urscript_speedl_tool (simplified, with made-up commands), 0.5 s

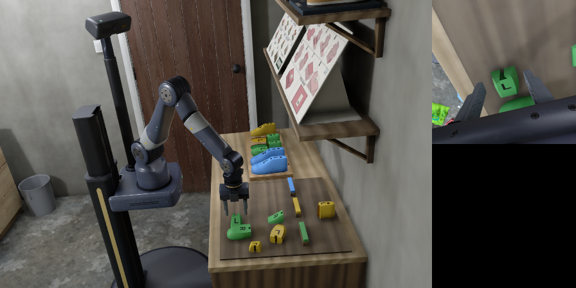R -19 950 1266, 0 100 0, 100 0 -4, 62. Base. Camera 1005, -5 45 89, 99 10 0

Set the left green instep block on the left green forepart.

speedl(in_tool([-0.002, -0.001, 0.059, 0.00, 0.00, 0.00]), a=5)
rq_move(111)
set_base([0.000, 0.000, 0.000])
